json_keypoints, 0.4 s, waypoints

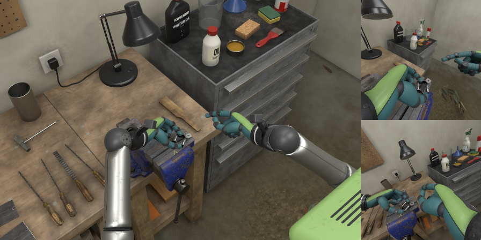R 563 -76 260, 35 74 -57, 90 -43 -1, 0, tips 33 78 95, 29 110 122, 6 40 64, -10 37 59, -22 37 55. L 625 7 211, -38 -62 -69, -86 52 0, 19, tips 15 -23 124, 16 -71 125, 6 -43 69, -10 -40 62, -21 -40 56. Camera 18 311 1129, 57 -29 -77, -47 -88 -1
{"right": {"points": [521.4, -164.6, 328.5, 554.2, -71.4, 259.7, 572.2, -79.9, 259.6], "thumb": [33.0, 78.1, 94.8], "index": [29.0, 110.0, 121.7], "middle": [5.6, 39.9, 63.8], "ring": [-10.0, 37.3, 58.8], "little": [-22.1, 37.4, 54.6]}, "left": {"points": [670.6, 81.5, 293.6, 608.7, 16.7, 211.4, 642.0, -3.4, 211.4], "thumb": [15.3, -23.4, 123.9], "index": [15.6, -71.1, 124.9], "middle": [6.2, -43.5, 69.4], "ring": [-9.8, -40.1, 61.8], "little": [-20.9, -39.6, 55.9]}}

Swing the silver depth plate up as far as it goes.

{"right": {"points": [533.3, -137.5, 312.3, 565.2, -43.9, 243.5, 583.4, -52.3, 243.4], "thumb": [33.0, 78.0, 94.8], "index": [29.1, 109.9, 121.7], "middle": [5.4, 40.0, 64.1], "ring": [-9.9, 37.1, 58.5], "little": [-21.9, 37.4, 54.5]}, "left": {"points": [659.0, 87.4, 332.2, 614.1, 11.4, 250.0, 636.1, 2.2, 250.0], "thumb": [17.0, -39.7, 120.1], "index": [17.5, -55.3, 121.0], "middle": [6.2, -43.5, 65.4], "ring": [-9.8, -40.1, 58.8], "little": [-20.9, -39.6, 53.9]}}
